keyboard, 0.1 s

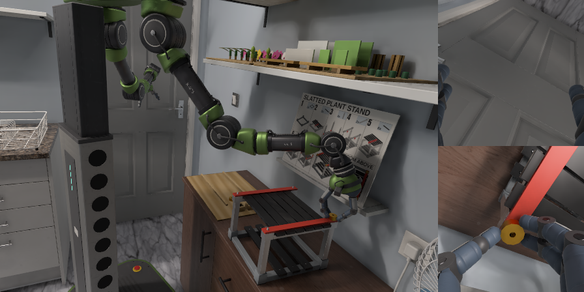R 410 461 772, -7 100 5, -83 -8 55, 20, tips 0 -19 145, 12 18 146, -12 18 146. L -469 360 1946, 1 88 48, -74 33 -59, 126, tips 0 75 145, 12 -74 147, -12 -74 147. Base. Camera 1471, 3 32 95, 100 -8 0

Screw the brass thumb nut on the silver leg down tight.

R> e13 x17 thumb 0 1 -1 middle 0 -1 0
